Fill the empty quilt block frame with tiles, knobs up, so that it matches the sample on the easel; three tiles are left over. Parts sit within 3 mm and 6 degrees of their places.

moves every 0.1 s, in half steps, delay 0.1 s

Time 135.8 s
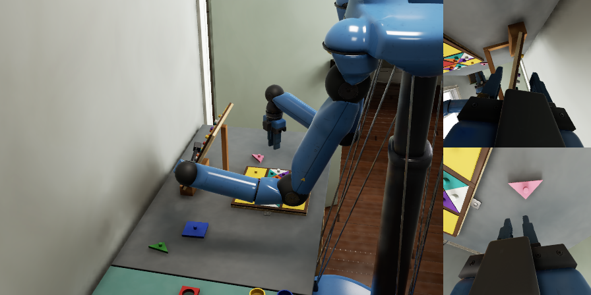C530 R542755702500600499448500585025e603716654 L464731620496550586415454523060e544710555

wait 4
R501498498
hold
hold
hold
L501510519
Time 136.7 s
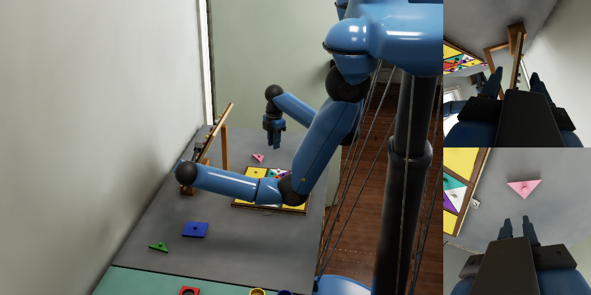C530 R542755702500600500447500585025e603716654 L464731620496550586415453524060e544710555

L500520537
L498524545
L498526545
L499524543
L500522537
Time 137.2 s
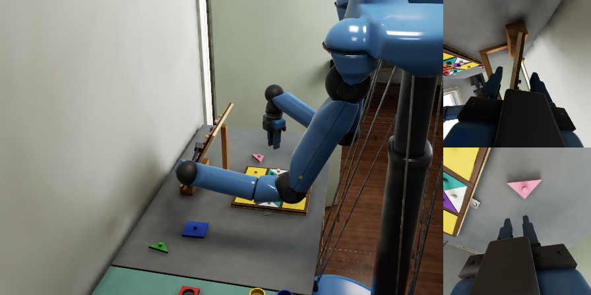C530 R542755702500600500447500585025e603716654 L464736629496550586415453524060e543709558

L499518529
L499512520
L499504510
hold
hold
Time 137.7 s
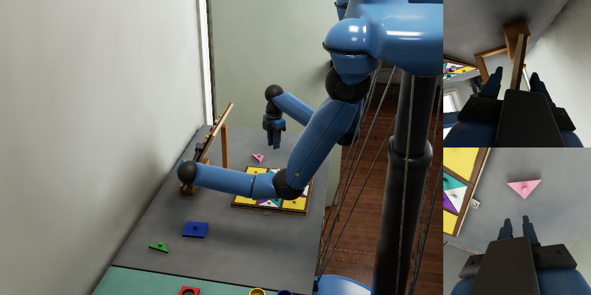C530 R542755702500600500447500585025e603716654 L463740636496550586415453524060e542708561

L502500501500500500460
L502500501500500500460
L500500500500500500460
hold
L501500498500500500460
L501500498500500500460
L500498500500500500472
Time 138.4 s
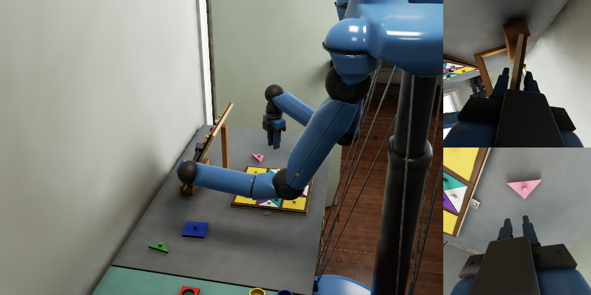C530 R542755702500600500447500585025e603716655 L463741636496550586415453524027e542709561

hold
hold
L500498500
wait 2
L502498507
L504498516
